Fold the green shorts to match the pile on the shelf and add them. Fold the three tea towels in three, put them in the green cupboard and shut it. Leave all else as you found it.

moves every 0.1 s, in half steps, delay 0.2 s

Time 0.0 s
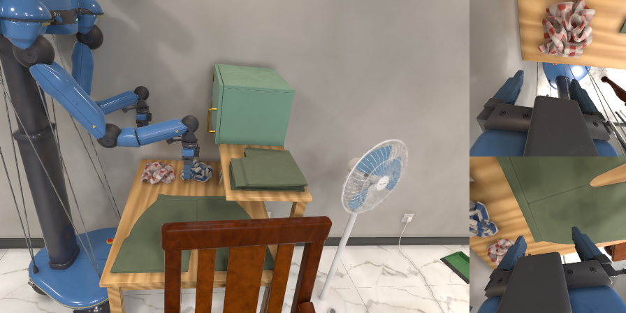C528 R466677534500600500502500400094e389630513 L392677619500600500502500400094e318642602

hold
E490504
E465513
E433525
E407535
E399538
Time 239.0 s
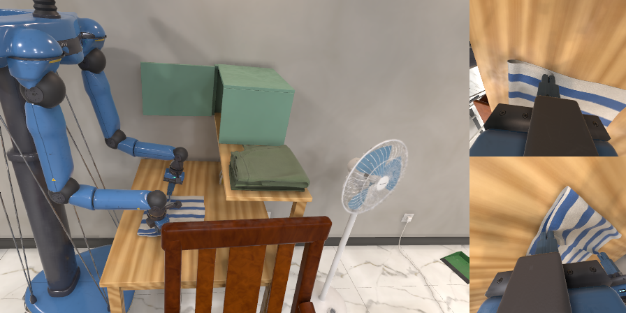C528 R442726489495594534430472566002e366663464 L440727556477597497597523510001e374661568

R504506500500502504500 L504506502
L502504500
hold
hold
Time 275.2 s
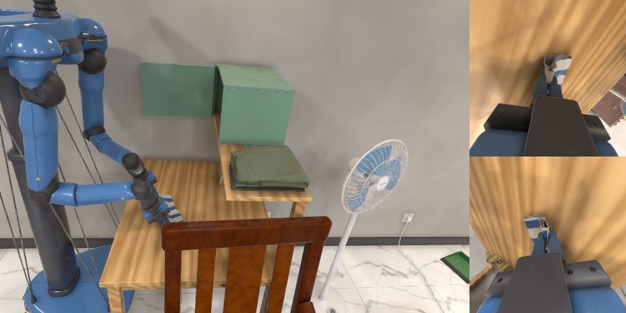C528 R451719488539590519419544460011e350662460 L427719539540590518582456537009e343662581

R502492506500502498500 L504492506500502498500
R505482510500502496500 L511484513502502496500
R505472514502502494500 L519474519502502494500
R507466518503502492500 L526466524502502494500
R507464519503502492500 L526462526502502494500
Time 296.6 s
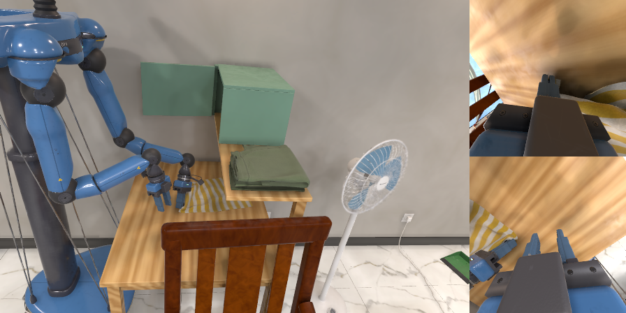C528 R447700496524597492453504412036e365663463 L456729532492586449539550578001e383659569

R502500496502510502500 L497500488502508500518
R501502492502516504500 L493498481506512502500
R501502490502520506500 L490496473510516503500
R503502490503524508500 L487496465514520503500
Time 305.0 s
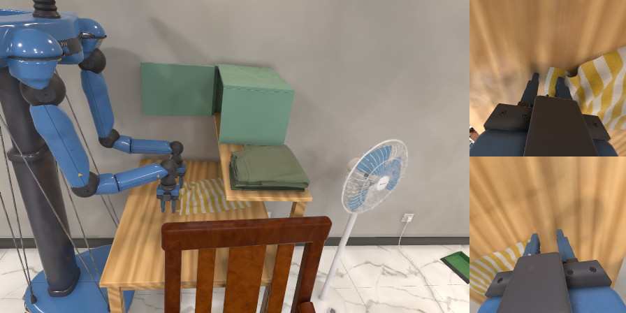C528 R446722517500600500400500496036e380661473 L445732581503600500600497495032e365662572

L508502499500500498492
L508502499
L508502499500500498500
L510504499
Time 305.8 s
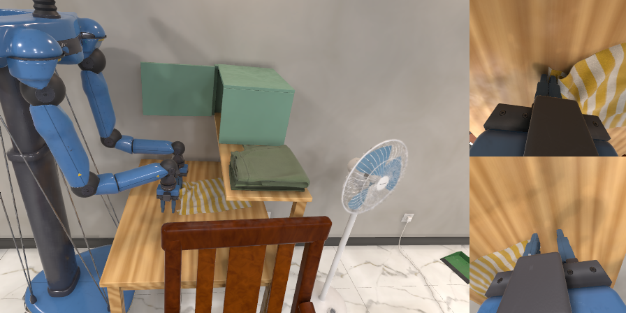C528 R446722517500600500400500496036e380661473 L448732581505600500600495495006e367662572

hold
hold
R505508514500498504500 L498500500498498496500
R510516527499496508500 L494496502493498492500
R511520533498496506500 L492492505489498491500
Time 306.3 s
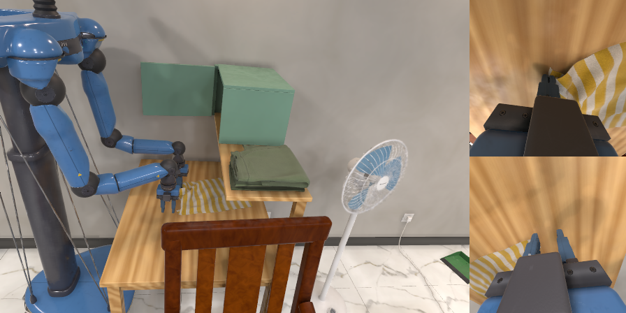C528 R446722517499600500400499496036e380661473 L449731581505600500600495495002e367662572

R509520535500496502500 L490488505487498489500
R506520532500494500500 L486488505485496487500
R504518528500492498500 L486490505485494487500
R503518518 L486492507485494489500
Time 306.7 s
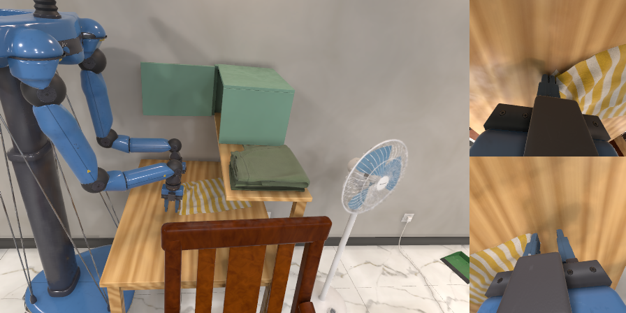C528 R449727525495600499400495493036e386659478 L447730582513599491599487497002e362663572

R503516510 L486494507485494489500
R502514504 L488496505487496491500
R500510500502498500500 L490496505492498495500
R498504494502486500500 L496496502496498496500
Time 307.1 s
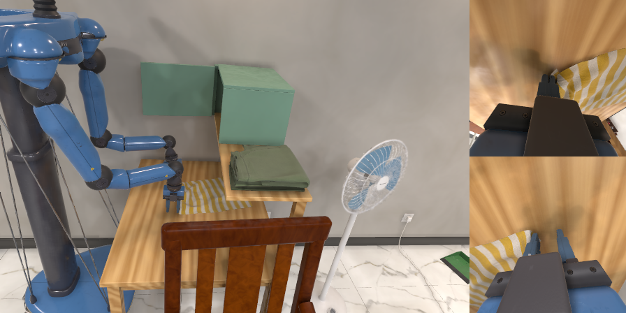C528 R449731528496600499401496490036e389658481 L444728583522596481598478504002e356663571

R493504486500474500500 L498500500
R491504483500468502500
R488502479500464502500
R490502475498462500500
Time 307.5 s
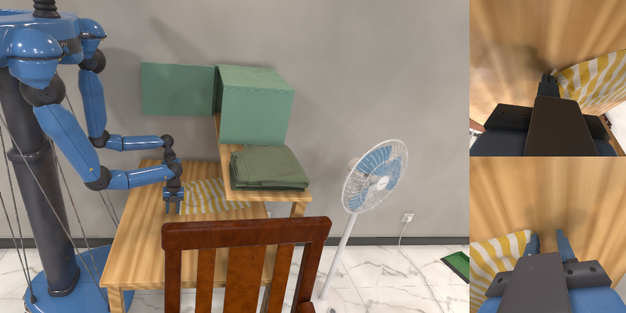C528 R449731527497600499403497476036e388659480 L443728584524594478597476506002e354663570

R492504475498464500500
R492502475500464502500
R494502472500464502500
R496502472498466502500
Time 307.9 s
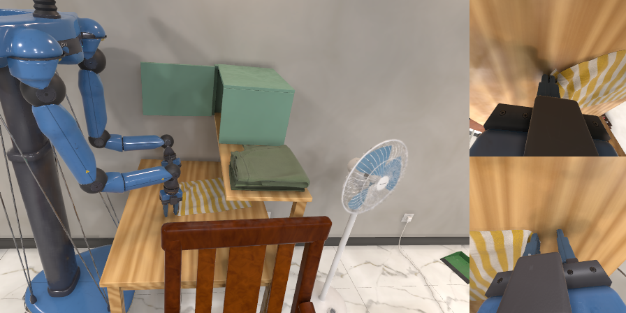C528 R447731522497600498413497451036e385660478 L443728584524594478597476506002e354663570

R496502474498468502500
R496502478500474500500
R495502482500480500500
R495492488498492502500
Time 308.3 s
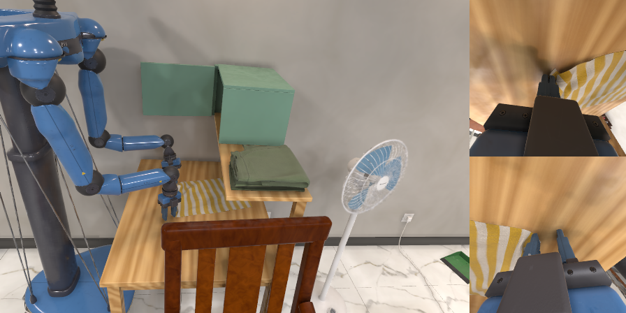C528 R447731517497600498428496431036e383661475 L443728584524595478597476506002e354663570

R496482494498506502500
R498478506500520500500
R499482512500528500500
R501488510500520500500
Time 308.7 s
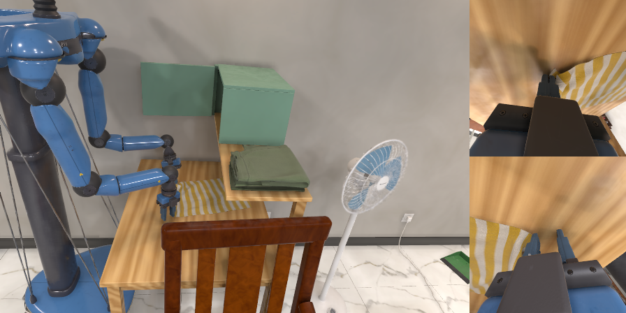C528 R446729515497600497429496429036e381661473 L443728584524595478597476506002e354663570

hold
hold
hold
R500502504500516500500
R503502510500530498500
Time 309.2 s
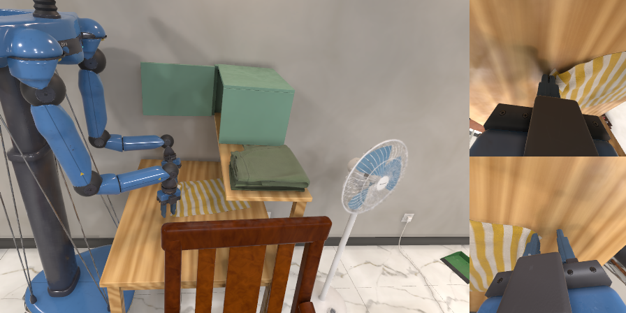C528 R446727517497600498421496438036e382661474 L443728584524595478597476506002e354663570

R505502512500534498500
R505502510500536498500
R503502510500536498500
R503502510500536496500
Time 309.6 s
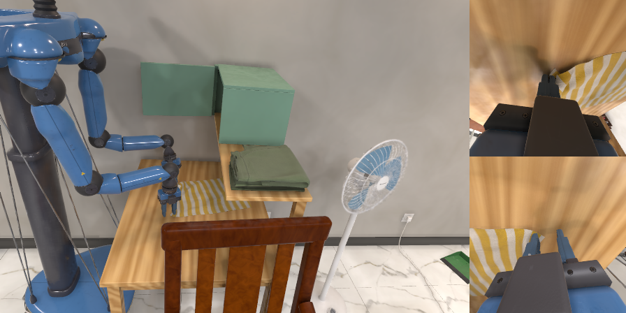C528 R447727519497600498411497454036e382661475 L443728584524595478597476506002e354663570

R505502510500534496500
R505502512502534498500
R505502512502536498500
R503502510500536498500
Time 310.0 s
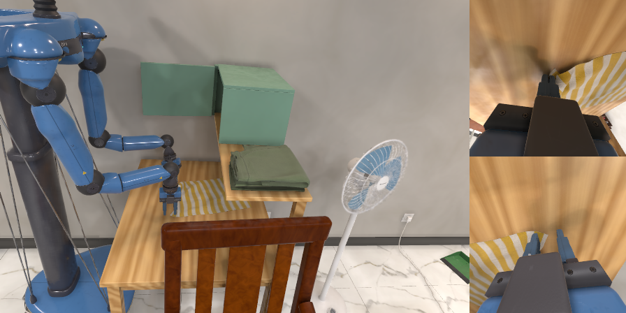C528 R448728521499600499401499483036e383660476 L443728584524595478597476506002e354663570

R503502510500534498500
R505502510500534498500
R505502510500534496500
R503502510500532496500
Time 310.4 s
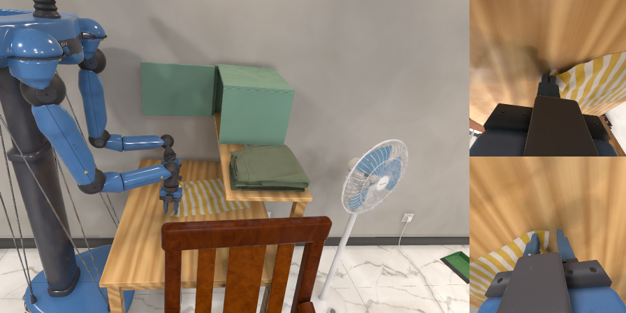C528 R448729523500600499400500507036e384660477 L443728584524595478597476506002e354663570

R502508506500520498500
R500512502
R500512500
R500510498
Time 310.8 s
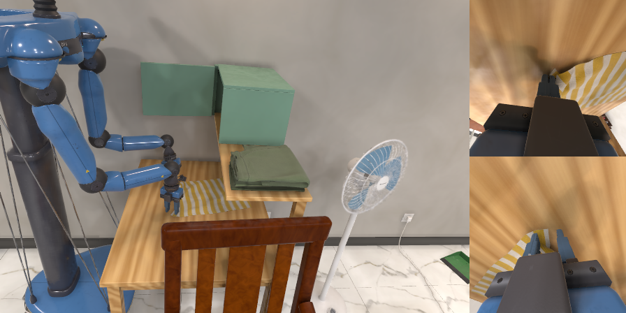C528 R449730525502600499404503529036e385660478 L443728584524595478597476506002e354663570

R500506500
hold
hold
hold
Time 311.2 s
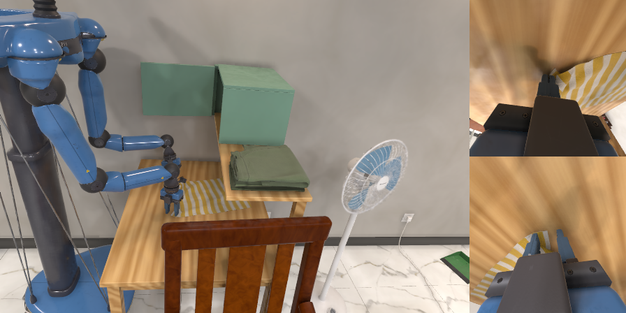C528 R449732525503600499404503529036e385660478 L443728584524594478597476506002e354663570

R500502500500500502493
R502502500500500500485
R504502498
R506502498500500500478
R508502497500500500500
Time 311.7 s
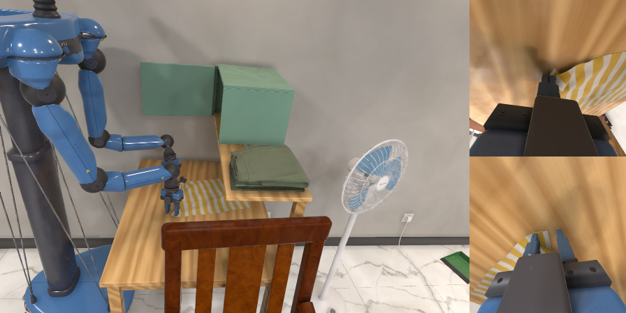C528 R450732525503600499404503529035e385660478 L443728584524594478597476506002e354663570

R508502497500500500488
R508502495500500498500
R508502495500500498495
R508502495500500498495
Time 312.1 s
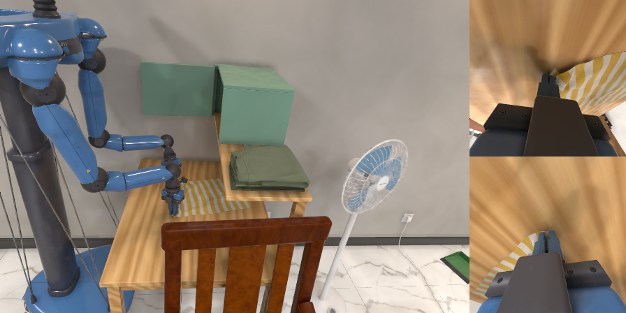C528 R451732525504600499404504529009e386659478 L443728584524595478597476506002e354663570

R506506498
R504506498
hold
hold
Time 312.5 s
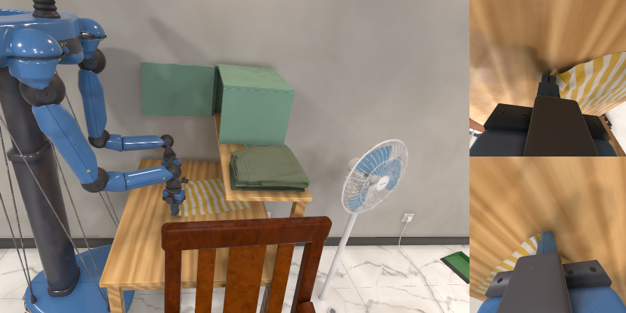C528 R453732524505600499405505529000e386659478 L443728584524594478597476506002e354663570

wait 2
R494502500500500506512 L496500498502498500500
R486502503503500512522 L492500497504494500500
R482502503503498512500 L488502495506492498500
R480502502503494510529 L481502493506490496500
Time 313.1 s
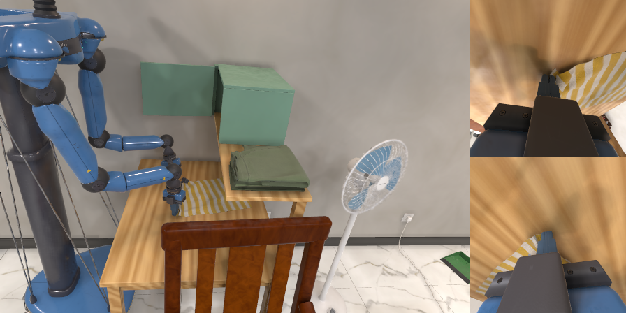C528 R452732524503600499404503529000e387659479 L442728584524595479597476506002e353663570

R474502496500486506500 L479502494506488496500
R465502489500480502510 L481500493508488497500
R461504485500474502500 L479502494508488497500
R460504481500470502500 L479502494508488495500
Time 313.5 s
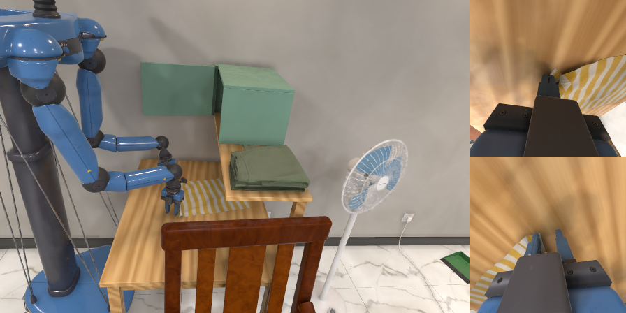C528 R448731525497600501403496524032e386659478 L439728582528595485596474512002e346663568

R464504479500468502500 L481502493508490495500
R470504478498468502500 L479502494508490495500
R476504480498470502500 L479502494508490495500
R481502483500474500500 L482502495506490498500
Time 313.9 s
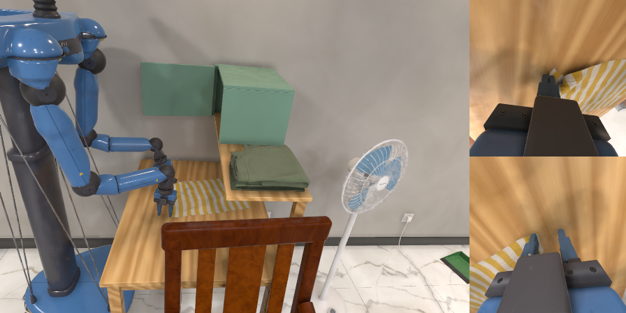C528 R440731520497600500400497500042e378662473 L434729581532595494593470519002e337661567

R485494487500482500500 L486502495504492498500
R496486494500490498500 L490500495504494498500
R510482503500494496500
R521484506500496496500 L498500500
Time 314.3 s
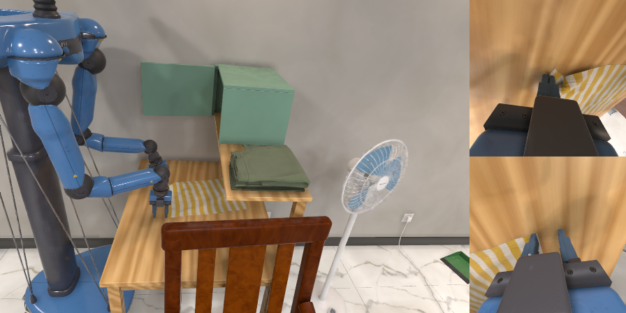C528 R436730517497600500401497484041e374662470 L430729579534594501591467524002e332660567

R516490505
R506498502
hold
hold
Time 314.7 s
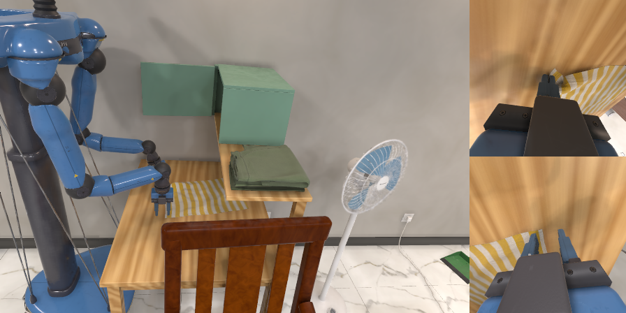C528 R440728518500600499402499481041e376662471 L429729579535594502591466525002e331660567

R513506515502502498500
R526514526502506496500
R520518521
R507518508
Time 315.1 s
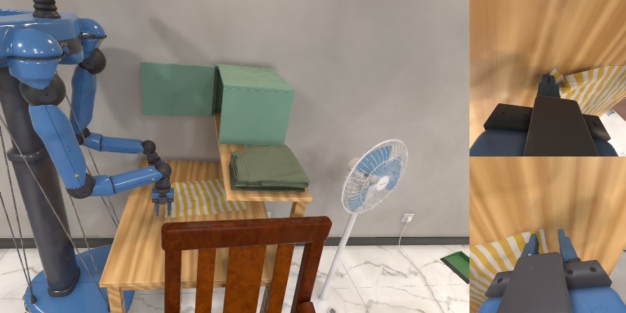C528 R441728520500600500402500482041e377662472 L429729579535594502591466525002e331660567

R500512500
hold
hold
hold
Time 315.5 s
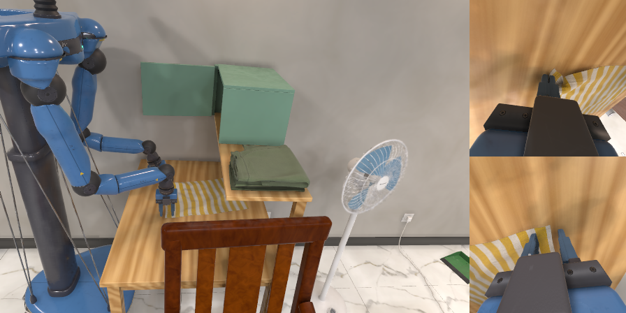C528 R444732522501600500401501484041e380661474 L430729579534594502591466525002e331660567

hold
R498502498500502500493
hold
R500502498
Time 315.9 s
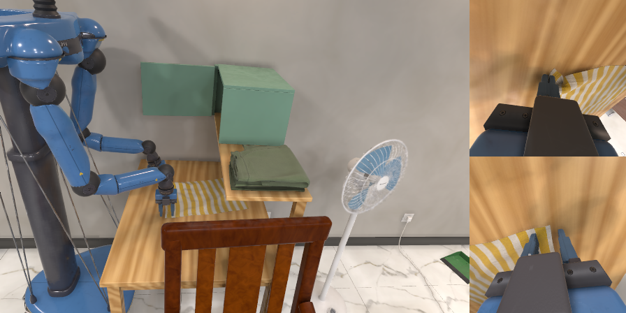C528 R443732522502600500401502484041e380661474 L429729579535594502591466525002e331660567

hold
R500502498500500502493
R502502500
R504502500500500500490
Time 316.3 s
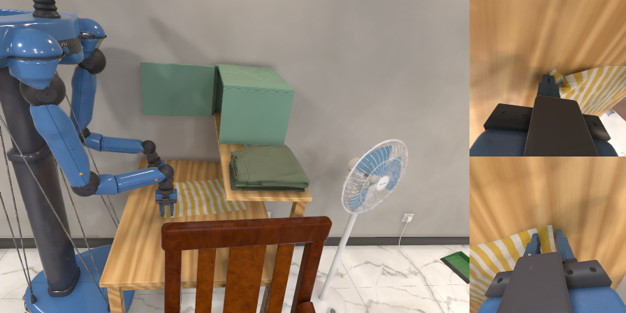C528 R444732522502600500401502485034e379661474 L429729579535594502591466525002e331660567

R506502500
R506504500500500500495
R508504499
R508502499500500500494
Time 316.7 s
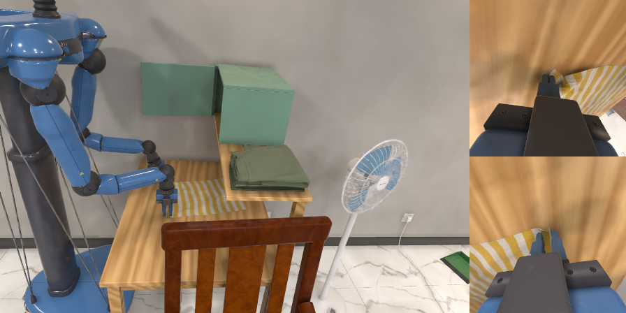C528 R444732522502600501401502485018e380661474 L429729579535594502591466525002e331660567

R508504501
R508504501500500500495
R508504499
R508504499
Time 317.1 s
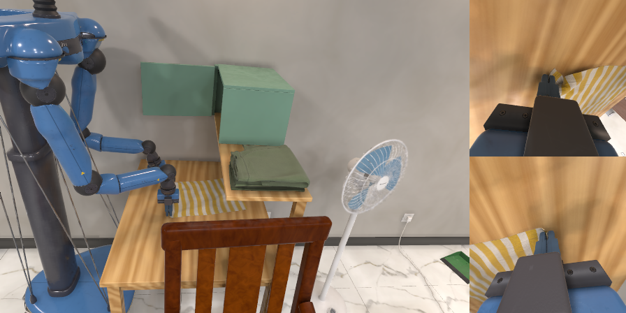C528 R446732523502600501401502485005e381661475 L429729579535594502591466525002e331660567

hold
hold
hold
hold
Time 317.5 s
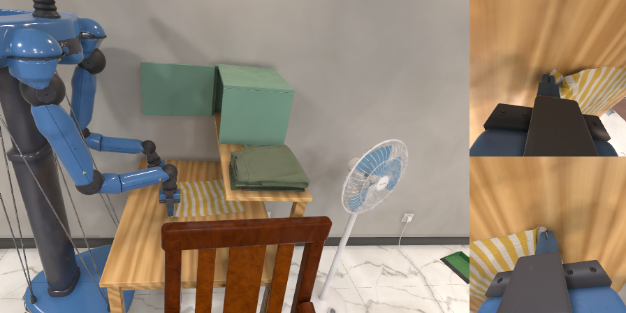C528 R448732523503600501401503485002e383661476 L429729579535594502591466525002e331660567

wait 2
R494498496500498494500 L496496502502498502500
R484488495501494488500 L490492503504496504500
R473476492503492484500 L480486503508496505500
R465468491505492482500 L470480502509496507500
R457470487505492484500 L462476497505496508500
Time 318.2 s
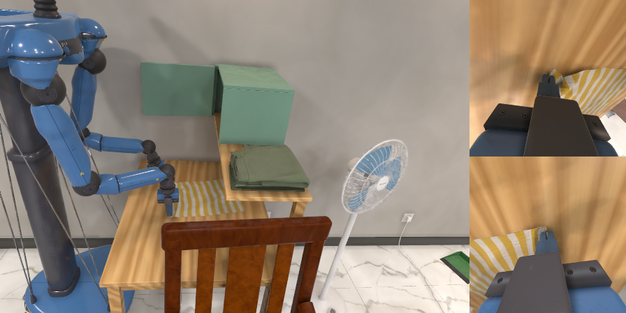C528 R445730522509600501402509482002e376662472 L428728580533594504591467526002e330659568

R453472487503492488500 L457476493501498508500
R453474486501494492500 L455478489499500508500
R453476486502494494500 L453478486499500508500
R455474485500494498500 L453474485499500508500
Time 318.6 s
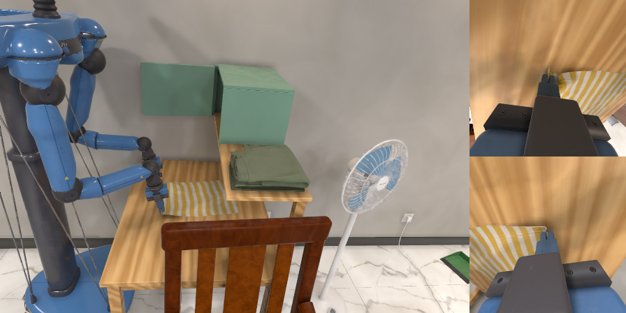C528 R436723520520598505405520476002e364663462 L419723579527596508592472526002e323657568

R455470487 L453470487497500508500
R455468487498498504500 L455468487497500510500
R455466487499498508500 L457466487497500512500
R457462487497500510500 L459462489497500514500
